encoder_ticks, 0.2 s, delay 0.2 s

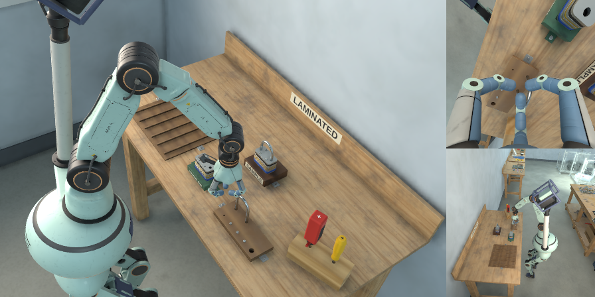R joints 13 12 121 4 39 -30, 372 -87 107, 0 1 -100, 97 24 0, 18, tips 0 -17 132, 15 9 132, -15 9 132. Torso joints 268. Base. Camera -16 -995 1317, 26 65 -71, 94 -33 5
2199,2186,3425,2096,2493,1702,18,0,-17,132,15,9,132,-15,9,132,268,0,0,2048

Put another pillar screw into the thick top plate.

2276,2264,3408,2107,2434,1613,18,0,-17,133,15,9,132,-15,9,133,268,0,0,2048
